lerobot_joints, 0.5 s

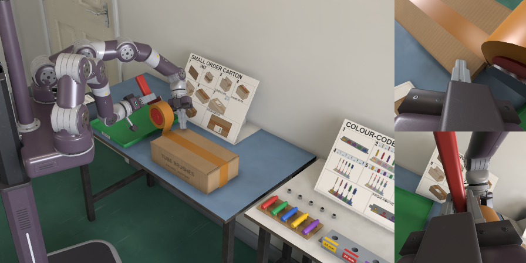R joints -54 26 79 59 36 -77 -49, 460 141 980, 95 32 -1, 25 -72 65, 26. L joints -2 71 11 51 -136 -65 24, 558 27 877, -16 -63 -76, -77 56 -31, 0. Torso joints 743. Base. Camera -179 -1632 2014, 37 76 -54, 90 -43 0
{"right_j1.pos": -53.8, "right_j2.pos": 25.6, "right_j3.pos": 79.4, "right_j4.pos": 59.2, "right_j5.pos": 36.3, "right_j6.pos": -76.5, "right_j7.pos": -49.4, "right_grip.pos": 28, "left_j1.pos": -2.3, "left_j2.pos": 71.2, "left_j3.pos": 10.9, "left_j4.pos": 50.6, "left_j5.pos": -135.7, "left_j6.pos": -65.4, "left_j7.pos": 24.2, "left_grip.pos": 0, "t1.pos": 742.7, "forward.pos": 0.0, "left.pos": 0.0, "turn_left.pos": 0.0}

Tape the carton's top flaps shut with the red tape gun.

{"right_j1.pos": -53.1, "right_j2.pos": 17.9, "right_j3.pos": 80.4, "right_j4.pos": 63.6, "right_j5.pos": 35.7, "right_j6.pos": -75.1, "right_j7.pos": -43.6, "right_grip.pos": 0, "left_j1.pos": -2.3, "left_j2.pos": 70.6, "left_j3.pos": 11.0, "left_j4.pos": 51.1, "left_j5.pos": -136.3, "left_j6.pos": -65.1, "left_j7.pos": 24.9, "left_grip.pos": 0, "t1.pos": 742.3, "forward.pos": 0.0, "left.pos": 0.0, "turn_left.pos": 0.0}
